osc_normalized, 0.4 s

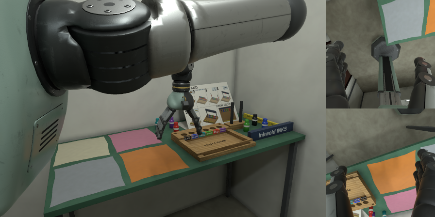R 434 -395 219, 0 5 -100, -5 100 5, 126, tips 0 -75 145, 23 74 147, 0 74 147, -23 74 147. L 511 132 434, 0 0 -100, 0 -100 0, 126, tips 0 76 145, 23 -74 147, 0 -74 147, -23 -74 147. Base. Camera -237 -267 490, 96 -10 -26, -12 -99 -3

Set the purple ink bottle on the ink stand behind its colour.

[-0.022, -0.058, 0.009, -0.062, 0.005, -0.049, -1.00, 0.000, 0.000, 0.000, 0.000, 0.000, 0.000, 0.000, 0.000, 0.000, 0.000, 0.000, 0.000, 0.000, 0.000, 0.000, 0.000, 0.000, 0.000, -1.00, 0.000, 0.000, 0.000, 0.000, 0.000, 0.000, 0.000, 0.000, 0.000, 0.000, 0.000, 0.000, 0.000, 0.000, 0.000]
